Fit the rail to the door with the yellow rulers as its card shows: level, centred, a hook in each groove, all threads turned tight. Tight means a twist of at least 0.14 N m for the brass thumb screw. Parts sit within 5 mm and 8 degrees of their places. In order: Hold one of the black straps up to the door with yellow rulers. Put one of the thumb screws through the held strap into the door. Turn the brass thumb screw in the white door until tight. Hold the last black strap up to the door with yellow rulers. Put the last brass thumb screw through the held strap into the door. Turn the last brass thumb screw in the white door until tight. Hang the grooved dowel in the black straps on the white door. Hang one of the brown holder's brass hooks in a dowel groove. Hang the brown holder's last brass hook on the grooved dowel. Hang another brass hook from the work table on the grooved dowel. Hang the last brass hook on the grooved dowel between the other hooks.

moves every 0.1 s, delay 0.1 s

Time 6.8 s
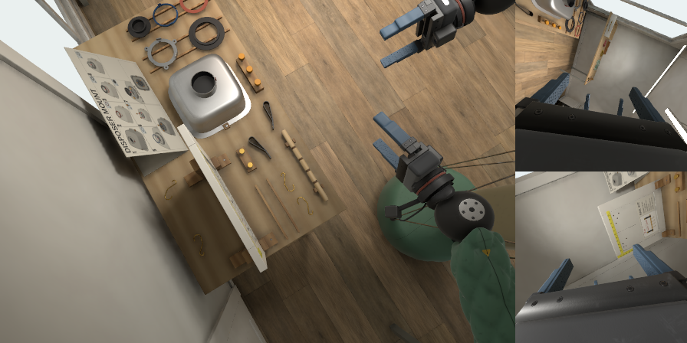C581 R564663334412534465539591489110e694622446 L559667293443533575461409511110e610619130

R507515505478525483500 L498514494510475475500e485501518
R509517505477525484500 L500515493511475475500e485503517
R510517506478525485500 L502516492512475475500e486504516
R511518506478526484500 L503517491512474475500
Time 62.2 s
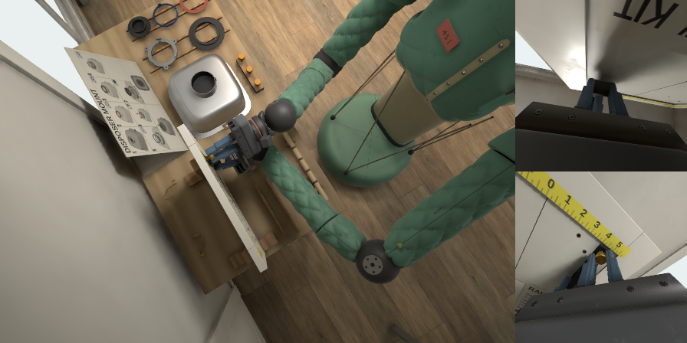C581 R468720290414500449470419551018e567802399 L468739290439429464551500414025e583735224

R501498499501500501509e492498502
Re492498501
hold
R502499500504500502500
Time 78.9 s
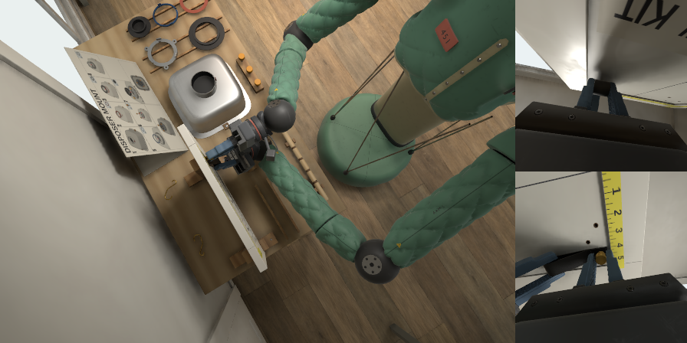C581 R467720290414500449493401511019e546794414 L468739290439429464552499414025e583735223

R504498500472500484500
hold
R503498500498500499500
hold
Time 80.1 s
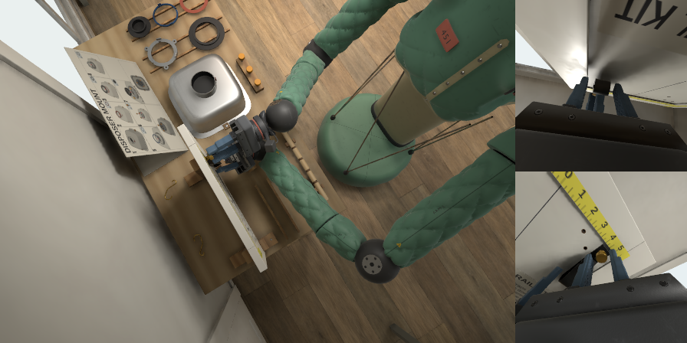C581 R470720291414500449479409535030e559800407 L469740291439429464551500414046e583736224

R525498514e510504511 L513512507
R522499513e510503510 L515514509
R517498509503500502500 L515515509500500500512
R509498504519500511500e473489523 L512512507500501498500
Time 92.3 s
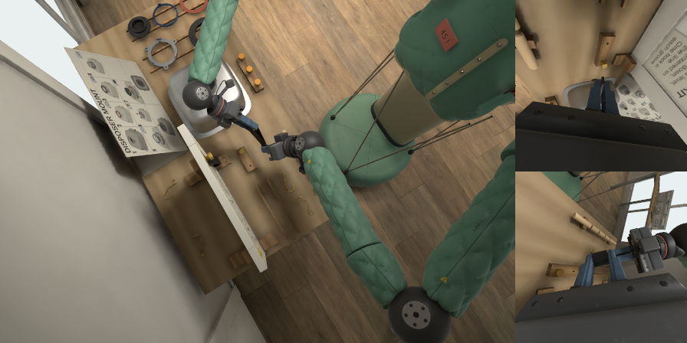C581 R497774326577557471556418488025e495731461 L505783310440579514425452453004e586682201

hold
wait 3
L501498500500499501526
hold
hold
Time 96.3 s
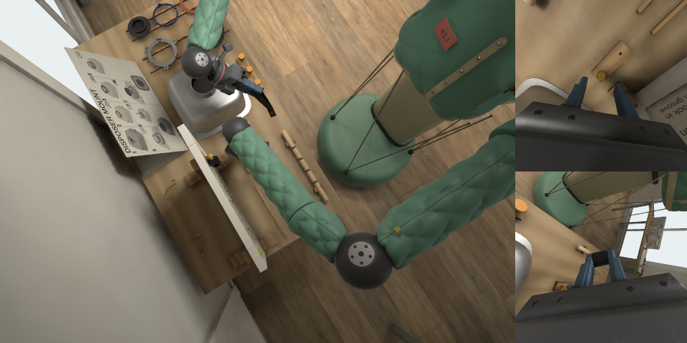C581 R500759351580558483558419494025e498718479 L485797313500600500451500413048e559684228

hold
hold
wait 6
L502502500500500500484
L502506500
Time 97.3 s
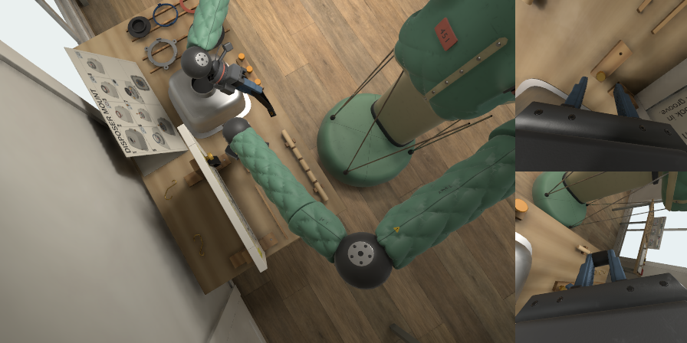C581 R500759351580558483558419494025e498718479 L485798313500600500451500413048e559685228

L501512500
L501516499
L501516499e497514507
L502513500e497512507
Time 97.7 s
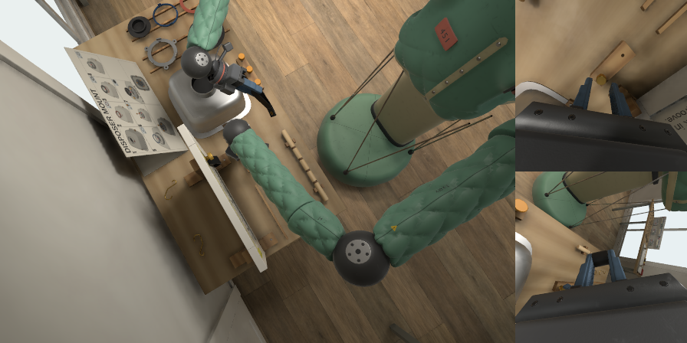C581 R500759351580558483558419494025e498718479 L485803313500600500451500413032e559688229

L502509500e497512507
L502507500e498511506
L501504500e498508505
L501502500
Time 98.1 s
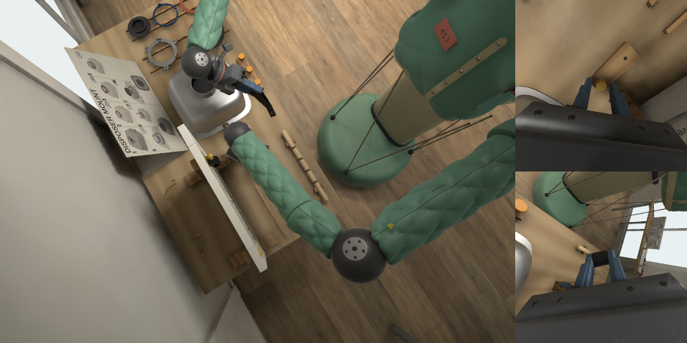C581 R500759351580558483558419494025e498718479 L485808313500600500451500413032e559691231

hold
L501499500501500500468
L501498500
hold
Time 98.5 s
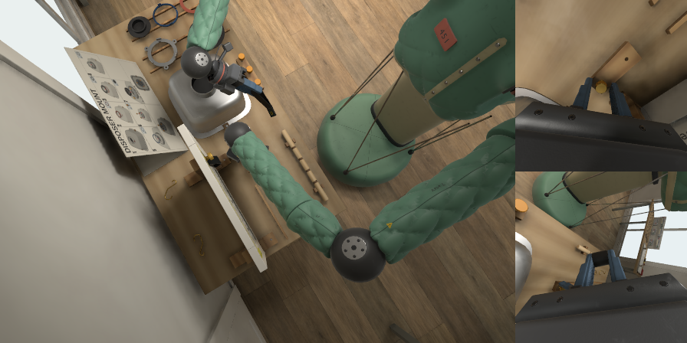C581 R500759351580558483558419494025e498719479 L485809313500600500451500413032e559692231

hold
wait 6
L501495500
L501492500
L501488500
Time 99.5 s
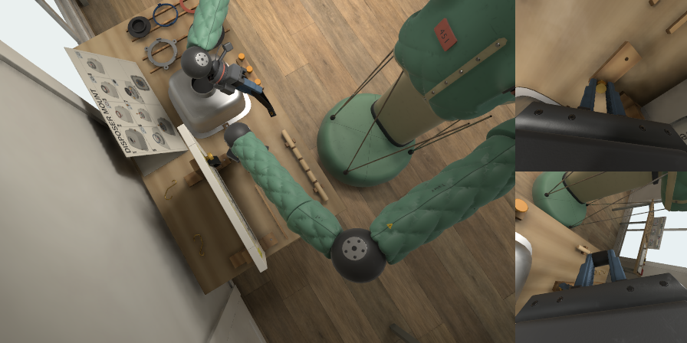C581 R500759351580558483558419494025e498719479 L485808313500600501451500413019e559691230

L502484499
L502481499
L502482499
L502484496500500503500e500493499
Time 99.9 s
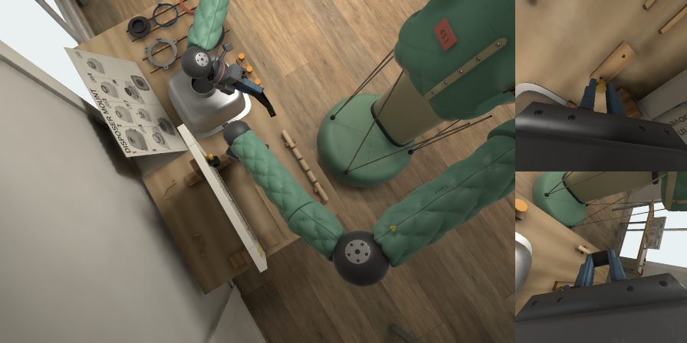C581 R500759351580558483558419494025e498719479 L485803313500600501451500413019e560688229

L502485491500500506500
L503483482501499510500
R502499499 L504482474502498514500
R503497494499502502500 L504479468502498517500
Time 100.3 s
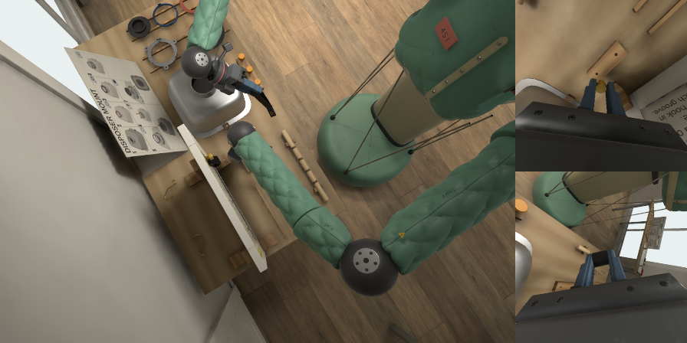C581 R500759351580558483558419494025e498718479 L485796308489599501453496412019e566681219

R504497488498504505500 L505478467502498518500e530492467
R506496478497507508500 L507476469501498518500e531494469
R507496470495509511500 L508474470501497518500e533497469
R508495464494511513500e496506491 L508471472500496518500e532500471
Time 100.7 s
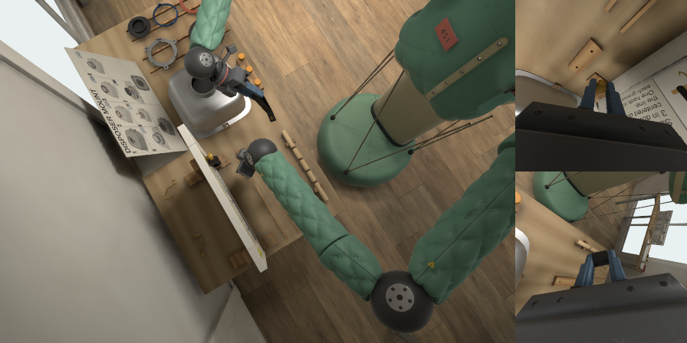C581 R502758344573564476564424492024e498718478 L487786295464593502458486411019e581677204

R508496462494512514500 L510470474499496518500e534505474
R507493461494513514500 L511464476498495518500e533502476
R508496462494513514500 L515466478497494517500
R508495462494513514500 L516463480496493516500
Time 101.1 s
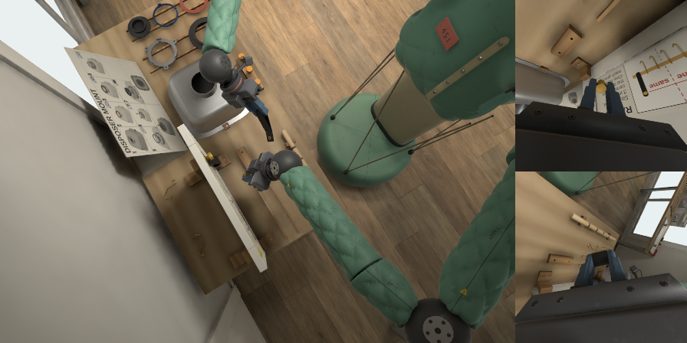C581 R505758329554574459576437486024e496721475 L491773284441581498469475408019e597678193

R507492461493512515500 L516458481496492516500
R508495461493512514500e494509478 L518458482495492517500e525503486
R508495463494512514500e493509476 L518459483495492517500e522502489
R508494462494513514500 L519457483495491517500e520502491
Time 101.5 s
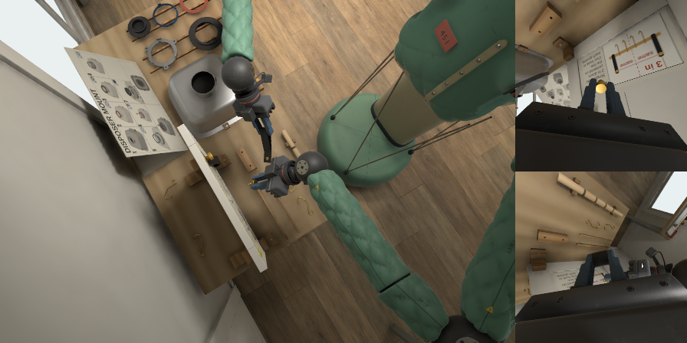C581 R507755312529578444584452476024e494723467 L498756276424564485487463408019e609678186

R508494463494513514500 L519459483495491516500e520503490
R507493463494512514500 L519458482495492516500e519501492
R507493463494512515500 L519458482495492516500e519500492
R507491463494512515500 L519457482495491516500e517501493
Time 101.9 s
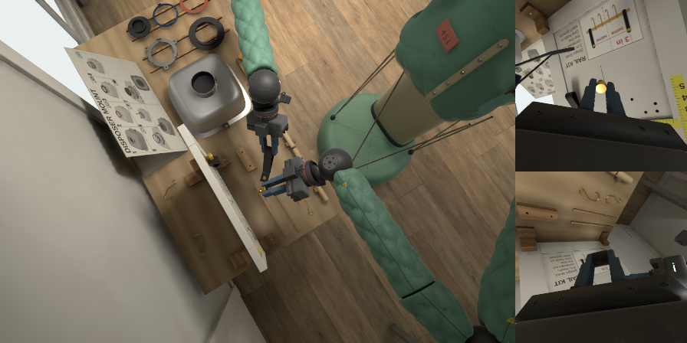C581 R510753297503576435587467465024e491731454 L506739268414543472507456410019e618678182

R507491463493512515500 L520456483495491517500e516499493
R507493465493512514500 L521458484495491517500e514499494
R506492467493512514500 L521456484495491516500e515500494
R505493469493512515500 L520458484495492516500e514498495
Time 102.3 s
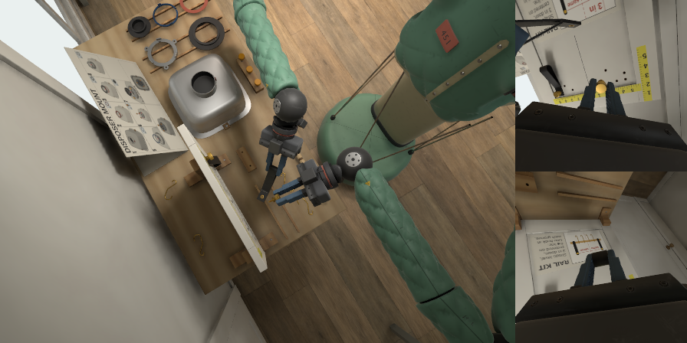C581 R512750283479569430586479454024e492739440 L513723262411523460526455415019e623677180

R504494472492511515500e503519473 L519463486496493515500e512498496
R502494475492510514500e514526466 L514472490497494511500
R501493477492509514500e518530468 L509481495498496507500
R500498479491509515500e517530473 L504492498498498503500
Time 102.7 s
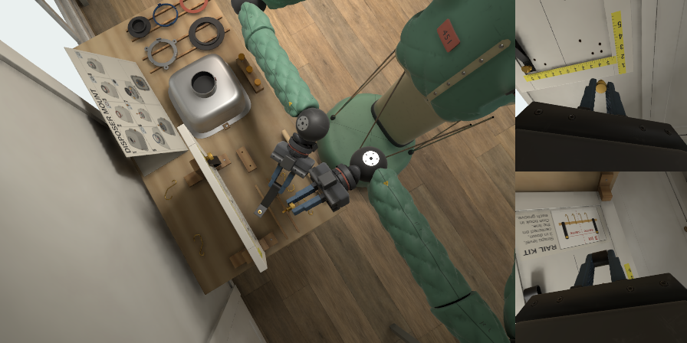C581 R513747269453552429580491441024e498753420 L521707255414502450545458421019e629676178

R497495482489508515500e514520480
R498497485489507515500e515519485 L500498502
R497497488489506515500e515518489
R496496490488505515500e514516492
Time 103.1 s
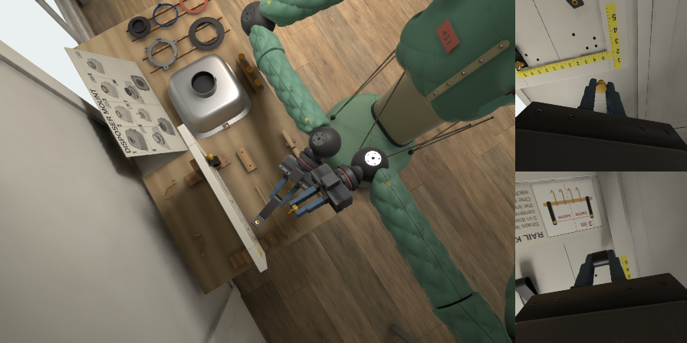C581 R512747262438532429575498434024e502759415 L521706255414500449546457422019e629676178

R495498491488505515500e513515493
R496498491488505515500e513514492
R496497492489504514500e511512492
R498498496493503509500e506507494
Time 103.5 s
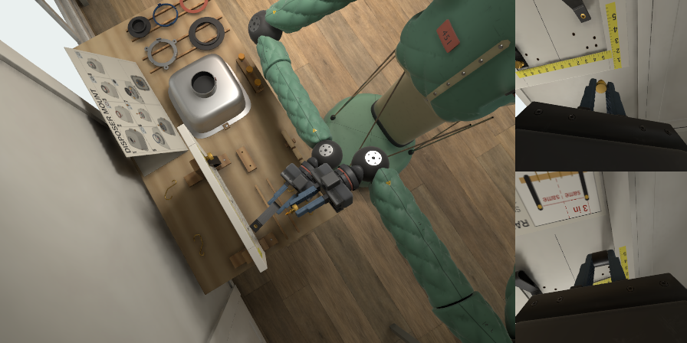C581 R510746256428502431569502428024e509767411 L522706255414500449546457422019e629676178

hold
hold
R500498502
hold
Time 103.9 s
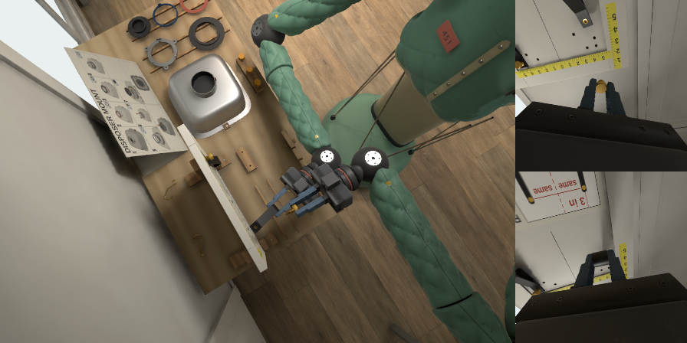C581 R510746256426495432567503426024e510768410 L522706255414500449546457422019e629676178

hold
R500499502 L500499502
R498498503 L499499503
hold
hold
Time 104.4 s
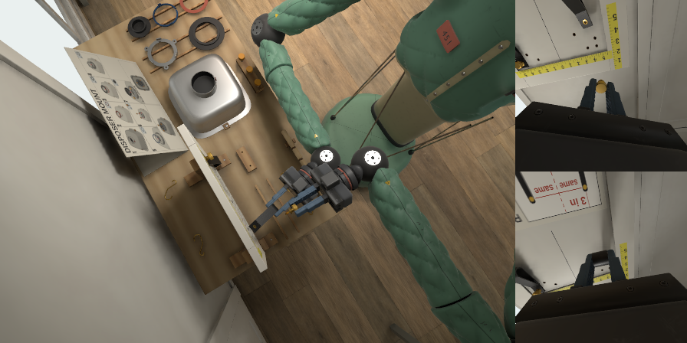C581 R509745256426495432568503426024e510768411 L521706255414500449546457422019e629676178

hold
R499498497495502506500
R497498493490504513500
R497499492488505515500e509509486
R497498493488505515500e506505484
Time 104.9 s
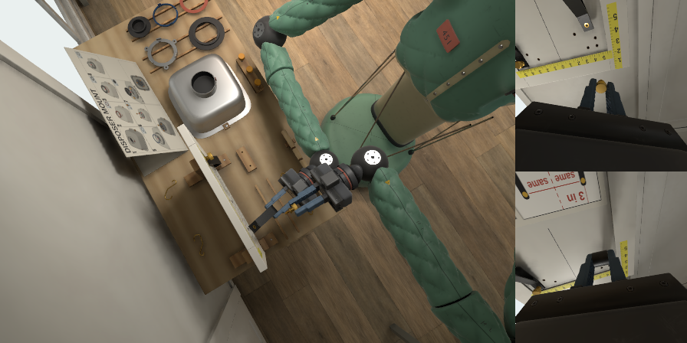C581 R508745254425484435565503424024e512770409 L521706255414500449546457422019e629676178

R497496493488505515500e505503482
R497497493488505515500e505503480 L500499502
R498497493488504515500e504501478 L497502500
R498498493488505515500e503500476 L492507497
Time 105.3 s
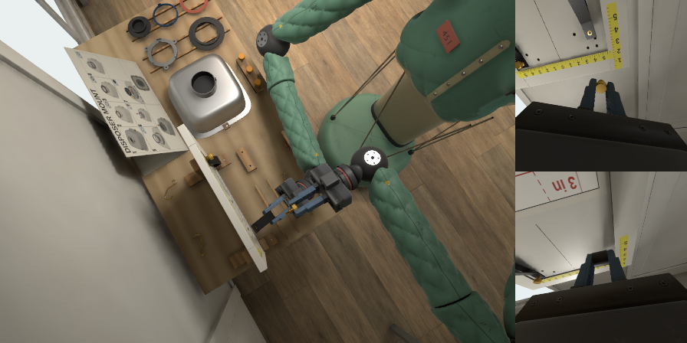C581 R507745251427458446559503419024e514772402 L521706255414500449546457422019e629676178

R497498493488505514500 L483513492
R496499493489504514500 L476519488e495508502
R492498492492503510500 L473522485e493507503
R488498492495502506500 L474522486e493508503
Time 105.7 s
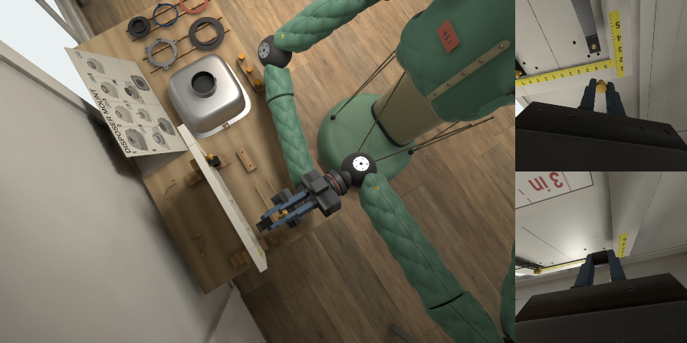C581 R506745247436435460553501415024e516771393 L514712251414500449547457422019e627678179

R488498493 L480516490
R490498495 L488509494503500502500
L495503499519500511500e506521499
L499499501536500522500e511535500
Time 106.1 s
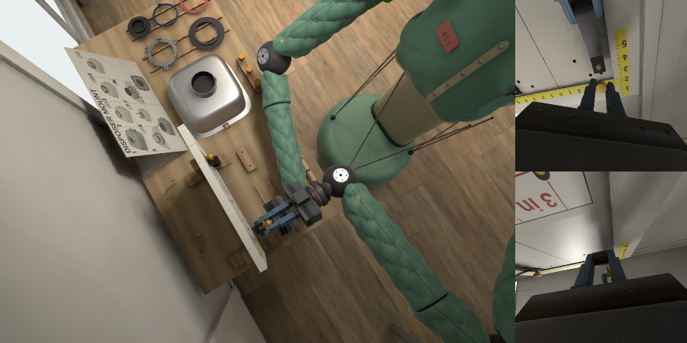C581 R501745243439430464551500414024e515770387 L505719246414500449547459422019e625681179

L501498501545500527500e515542501
R500498501 L501499501546500528500e515542502
L501499502546500528500e514541504
L500499502546500528500e513541506
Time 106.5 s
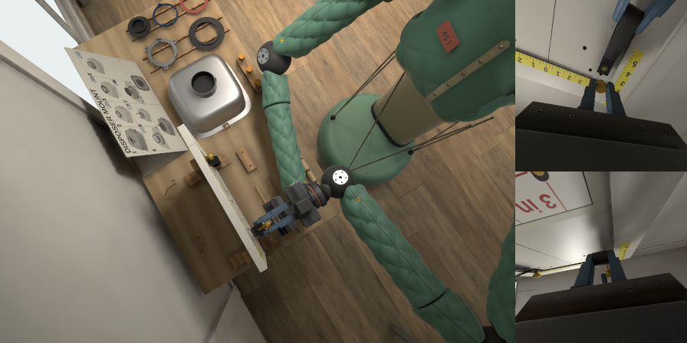C581 R500744243439430464551500414024e515770387 L505720246414500448548536420019e633701180

L500498502547500529500e513540507
L501498502543500527500
L501498502527500517500e508523505
L501499502510500507500
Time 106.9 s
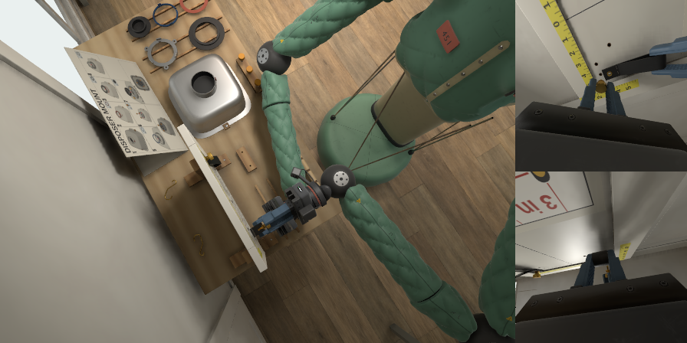C581 R500744243439430464551500414024e515770387 L505720246414500448523590463019e638716183

hold
hold
hold
hold
hold
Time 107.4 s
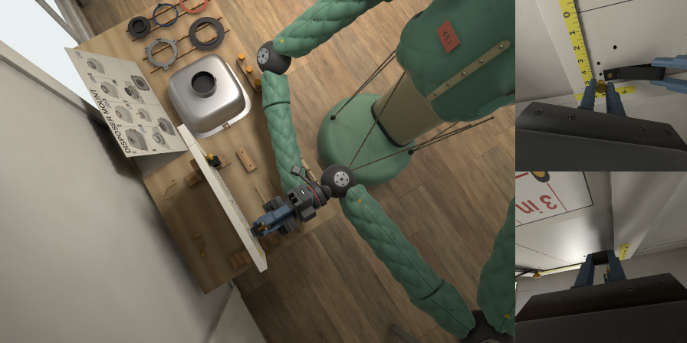C581 R500744243439430464551500414024e515769387 L505720246414500448520592466019e637715183

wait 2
R499496501
R498492500
R497487499 L500498501
R497485499 L498498500
R496489499 L496498499
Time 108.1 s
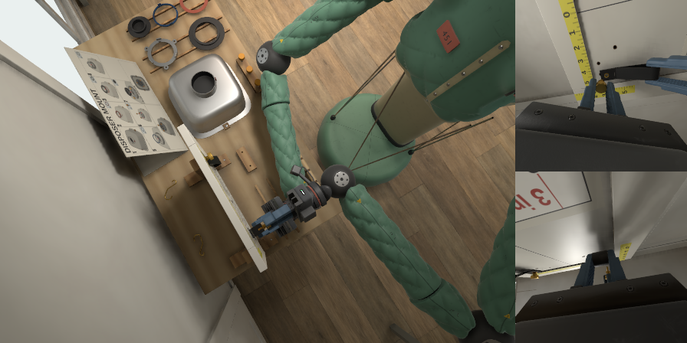C581 R499741242439430464551500414024e514768387 L505720246414500448520592466019e637715183

R497495499 L495498499
R498498500 L494498498
L494498498500501500500
L495498499
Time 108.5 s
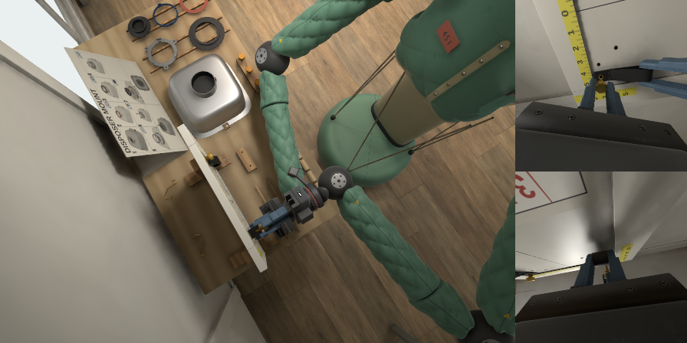C581 R498739242439430464551500414024e513768386 L503720244414500448520592466019e637715183

hold
L499498502
hold
hold
hold
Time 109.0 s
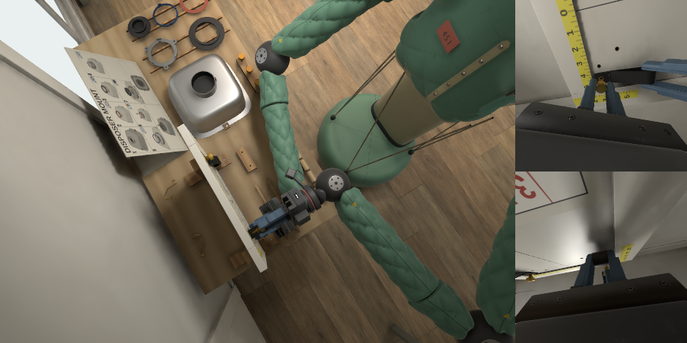C581 R498739242439430464551500414024e513768386 L501720244414500449520592466019e637715183

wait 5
L500498501
L499498500e501507502
L498499500e501512504
L497499499e502513504
L496498499
L496498499
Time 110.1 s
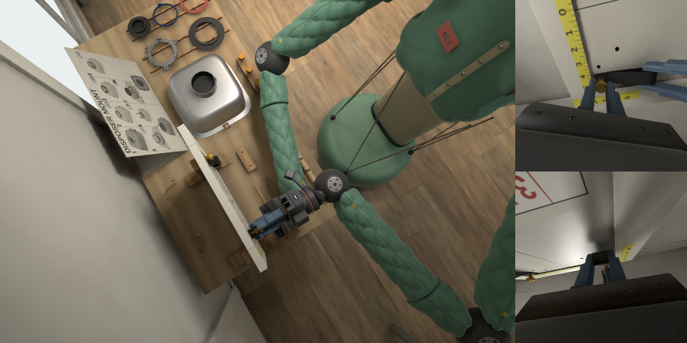C581 R498739242439430464551500414024e513768386 L500720243414500449520592466019e637719184

L496498500
L497498500
L498498500
L499499501
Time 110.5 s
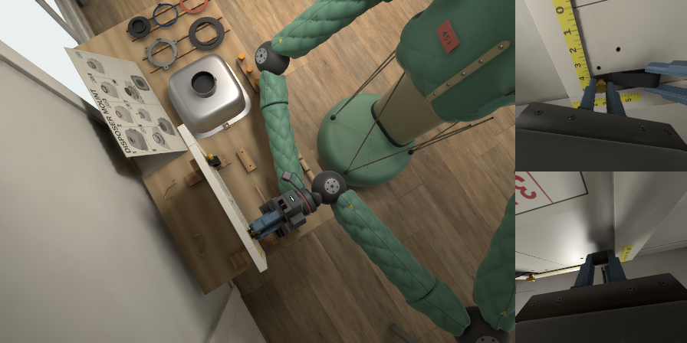C581 R498739242439430464551500414024e513768386 L498719242414500449520592466019e637719184

hold
hold
L500498501481500488500e493483496
L499498501462500477500e488467492
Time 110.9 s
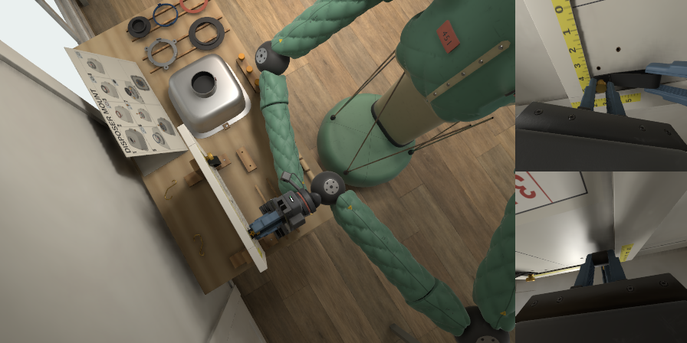C581 R498739242439430464551500414024e513768386 L498720242414500449521591464019e637719184

L499498501453500472500e486461492
L499498501453500472500e485461494
L499498501452500472500e484459495
L499498501453500472500e484461497
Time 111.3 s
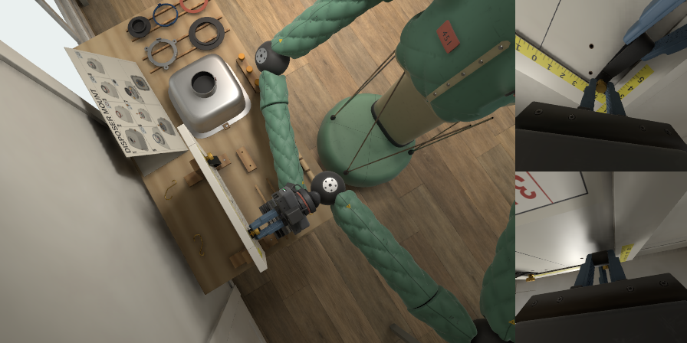C581 R498739242439430464551500414024e513768386 L498720242414500449548535420019e632704181

L499498501452500471500e484460498
L499498502452500472500e483458499
L499498502453500472500e481458502
L499498502452500472500e480456504
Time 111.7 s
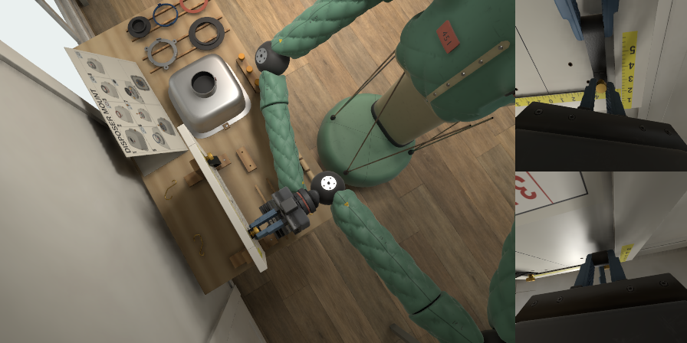C581 R498740242439430464551500414024e513768386 L498720241414500448546457423019e626687180

Re500498496 L499498502453500472500e479455507
L499498502452500472500e477452509
L499498502453501472500e477452512
L499498502453501472500e476450515
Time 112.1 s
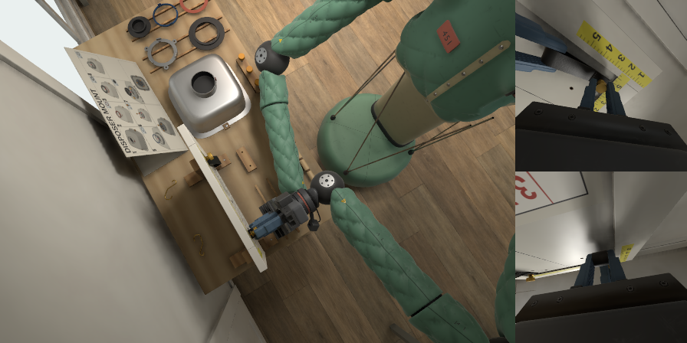C581 R498739242439430464551500414024e513767386 L498720241415500448517405472019e618667182

L499499502452501472500e473449520
L499499502453500472500e470449525
L499499502452500471500e468446530
L499499502453501472500e467447535
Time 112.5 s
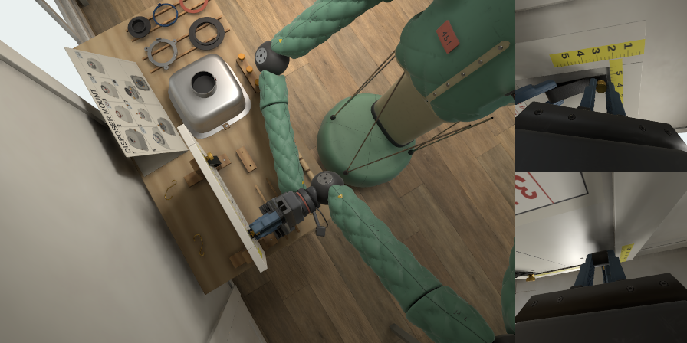C581 R498739242439430464551500414024e513768386 L498719241415500448476411539019e607645190

L499499502452501472500e465447542
L499499502452500471500e470458538
L499499502452500472500e484482519
L499499501453501472500e494498505
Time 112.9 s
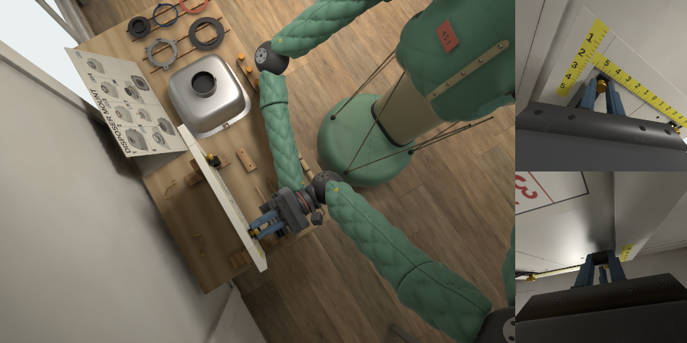C581 R498739242439430464551500414024e513768386 L498719241414500448449481584019e594622206

L499499501453500471500e497503500
L499499501453500472500e497504500
L499499501452501472500e498505499
L499499501452500472500e498504499
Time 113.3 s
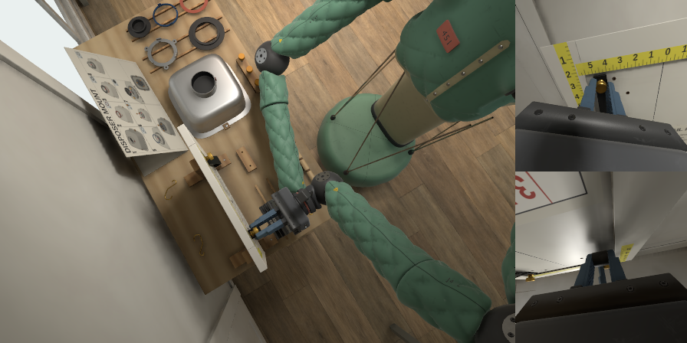C581 R498739242439430464551500414024e513768386 L498719241414500449458557571019e594622207

L499499501452500471500e498503500
L499499501453500471500e499504499
L499499501453500472500e498505499
L499499501452500472500e498506498
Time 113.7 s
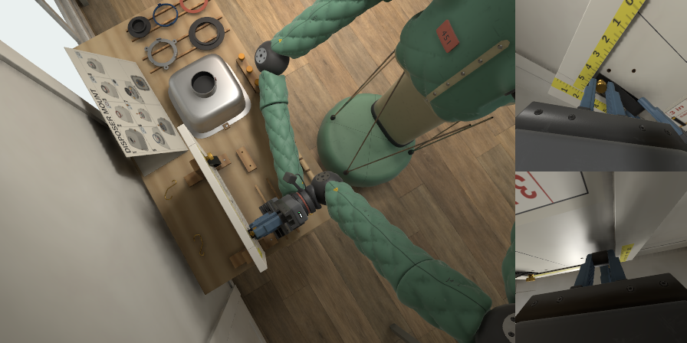C581 R498739242439430464551500414024e513768386 L498719241414500449487596523019e594622207

L499499501453500472500e497504500
L499499501457500474500e497504500
L499499501471500483500e497504500
L499498501489500493500
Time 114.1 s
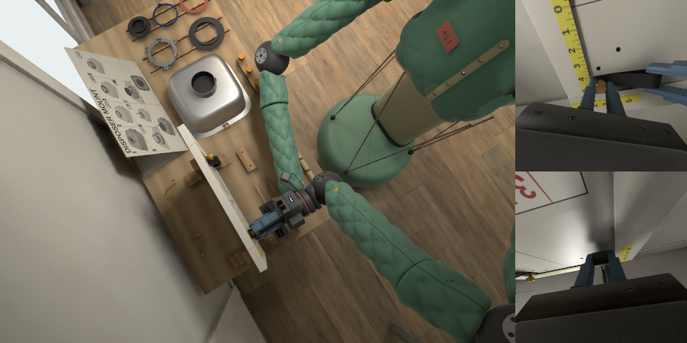C581 R498739242439430464551500414024e513768386 L498720241414500449525588459019e594622207

hold
hold
L499498501500500500510
L499498501500500500508
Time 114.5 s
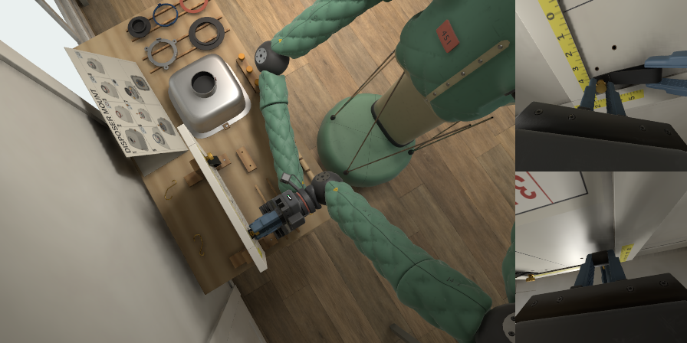C581 R498739242439430464551500414024e513768386 L498720241414500449526586457019e594621207

hold
hold
L501499502503500502500
L501499502519500511500
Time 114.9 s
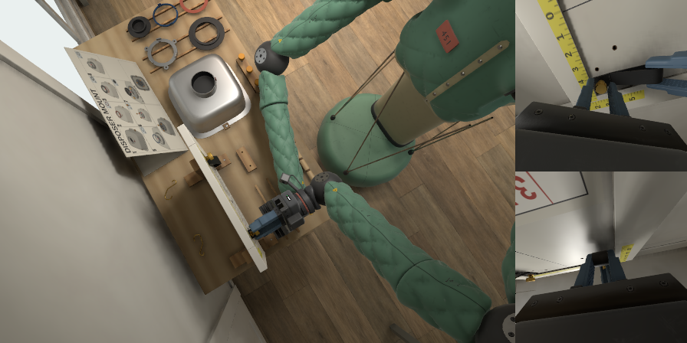C581 R498739242439430464551500414024e513768386 L497719241414500449526586457027e594621207

L501499502536500521500
L501499500544500527500
L501499500545500528500
L501499501545500527500
